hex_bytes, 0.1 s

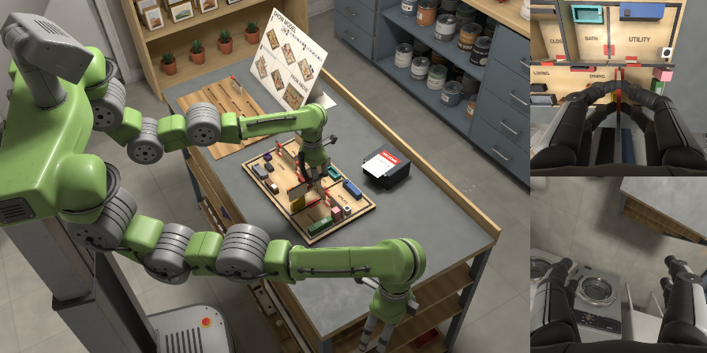R 166 1054 519, 0 100 0, 61 0 80, 126, tips 18 -74 147, 18 74 147, -18 74 147, -18 -74 147. L 39 1209 1111, 0 100 0, 51 0 -86, 0, tips 19 8 146, 18 -8 146, -18 -8 146, -18 9 146. Base. Camera 1353, -7 73 68, 100 10 0

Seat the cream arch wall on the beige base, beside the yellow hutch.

8008008008008008000008008008008008008008008008008008008007FF7FE82F800800800FFF800800800800800800800800800800800800800800800
